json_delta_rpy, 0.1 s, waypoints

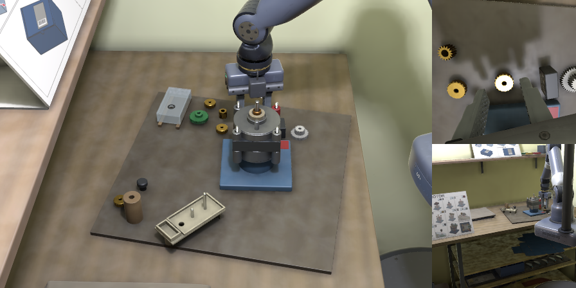R 410 -298 54, 0 0 -100, -98 19 0, 41. Camera 823 742 942, -23 -72 -65, -95 32 -2

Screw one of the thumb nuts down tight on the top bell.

{"arm": {"position": {"x": -0.7, "y": 0.4, "z": -22.3}}}
